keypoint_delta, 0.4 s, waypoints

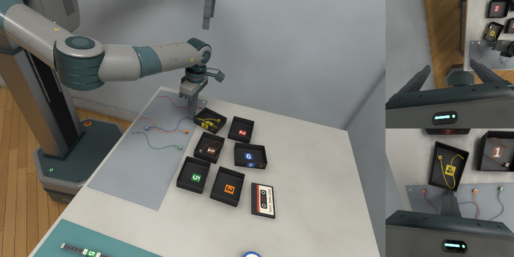R 36 579 683, 0 100 0, -46 0 -89, 0. L 84 313 959, 0 100 0, -19 0 -98, 128. Camera 1397, 5 69 73, 100 -7 0

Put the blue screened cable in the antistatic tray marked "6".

R417361456501501500501501500 L499499500501501500501501500
